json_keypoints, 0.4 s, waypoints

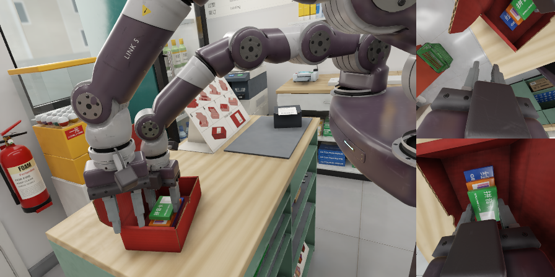R 576 54 45, 5 0 -100, 100 3 5, 54. L 558 230 146, 8 0 -100, -86 -50 -7, 30. Base. Camera 304 557 432, 23 -90 -37, -97 -19 -14
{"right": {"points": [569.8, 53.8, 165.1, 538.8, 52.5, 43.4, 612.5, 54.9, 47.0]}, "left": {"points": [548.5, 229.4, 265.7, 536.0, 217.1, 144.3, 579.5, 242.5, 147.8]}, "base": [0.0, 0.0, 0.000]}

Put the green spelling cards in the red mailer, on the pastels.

{"right": {"points": [569.3, 53.6, 161.1, 543.7, 52.7, 39.5, 607.5, 54.7, 42.9]}, "left": {"points": [547.7, 229.0, 266.2, 535.2, 216.8, 144.8, 578.7, 242.1, 148.3]}, "base": [0.1, -0.1, 0.000]}
